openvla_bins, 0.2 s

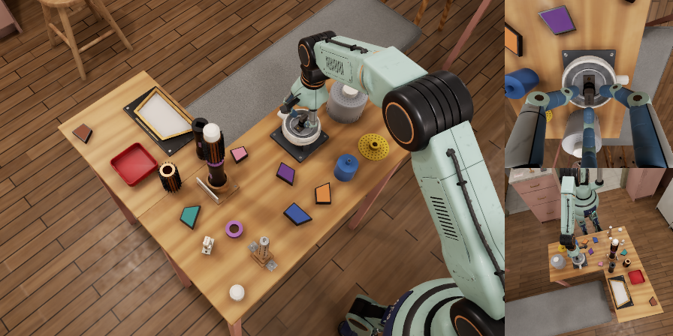R 141 -141 1169, -2 46 89, -22 -87 44, 37, tips 0 -25 146, 23 13 146, -23 14 146. Base. Camera 1084, 2 -46 -89

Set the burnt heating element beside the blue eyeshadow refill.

128 128 128 128 128 128 35 128 134 126 120 123 125 136 123 125 128 128 128
